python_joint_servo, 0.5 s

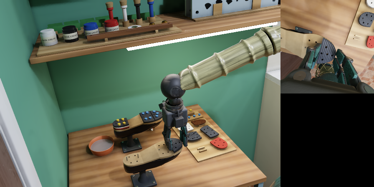R joints 142 8 65 107 -41 -68 78, 533 172 162, -1 0 -100, -4 -100 0, 48. Torso joints 401. Base. Camera -201 464 792, 86 -20 -46, -28 -96 -10
arm.servo_j([2.473, 0.147, 1.137, 1.862, -0.710, -1.191, 1.365])
arm.gripper.move(0.048)
torso.move(0.401)
base.move(0.000, 0.000, 0.000)

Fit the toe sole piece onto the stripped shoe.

arm.servo_j([2.470, 0.146, 1.131, 1.865, -0.713, -1.183, 1.365])
arm.gripper.move(0.045)
